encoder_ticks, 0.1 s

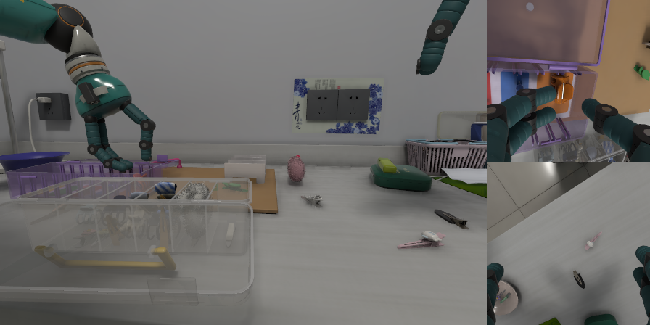R joints 137 52 -71 105 112 -98 -4, 438 -33 942, 0 0 -100, 0 100 0, 126, tips 0 -75 146, 12 74 147, -12 74 147. L joints 133 132 -107 115 -63 69 -50, 393 448 819, 21 -35 -91, 54 -74 41, 25, tips 0 22 145, 12 -20 147, -12 -21 146. Torso joints 306. Base. Head 34 10. Camera 163 52 884, 81 56 -17, 56 -83 0
3609,2640,1235,3244,3326,936,2005,126,0,-75,146,12,74,147,-12,74,147,3565,3550,828,3359,1326,2831,1485,25,0,22,145,12,-20,147,-12,-21,146,306,0,0,2048,2439,2161

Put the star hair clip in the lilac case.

3609,2639,1235,3243,3326,936,2004,126,0,-75,146,12,74,147,-12,74,147,3561,3534,871,3325,1338,2877,1505,25,0,22,145,12,-20,147,-12,-21,146,306,0,0,2048,2438,2161
